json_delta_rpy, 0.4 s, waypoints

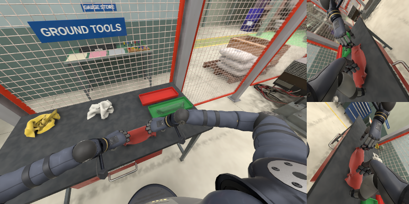R 431 -116 912, 32 0 -95, 10 99 3, 54, tips 15 12 125, 21 81 126, 4 82 126, -12 82 122, -27 83 109. L 404 92 911, 31 8 -95, -34 94 -3, 55, tips 15 -12 124, 21 -82 126, 4 -82 125, -13 -81 122, -27 -83 109. Base. Head -15 45. Camera 129 -21 1479, 68 -18 -71, -26 -97 0

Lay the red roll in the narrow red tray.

{"right": {"position": {"x": 25.6, "y": 1.0, "z": 9.4}, "rotation": {"roll": 0.4, "pitch": 7.7, "yaw": -26.3}, "grip": 0.58, "thumb": {"thumb_x": 0.1, "thumb_y": -1.0, "thumb_z": 0.0}, "index": {"index_x": 0.0, "index_y": 0.7, "index_z": 0.0}, "middle": {"middle_x": 0.0, "middle_y": 0.6, "middle_z": -0.1}, "ring": {"ring_x": 0.0, "ring_y": 0.9, "ring_z": 0.0}, "little": {"little_x": -0.5, "little_y": 2.0, "little_z": 0.1}}, "left": {"position": {"x": 26.0, "y": 5.0, "z": 10.3}, "rotation": {"roll": -2.1, "pitch": 7.3, "yaw": 26.3}, "grip": 0.58, "thumb": {"thumb_x": 0.1, "thumb_y": 0.8, "thumb_z": 0.0}, "index": {"index_x": 0.0, "index_y": -0.6, "index_z": 0.0}, "middle": {"middle_x": 0.0, "middle_y": -0.5, "middle_z": -0.1}, "ring": {"ring_x": 0.0, "ring_y": -1.9, "ring_z": -0.8}, "little": {"little_x": -0.3, "little_y": -1.8, "little_z": -0.2}}, "head": {"pan": 0.1, "tilt": 0.0}}
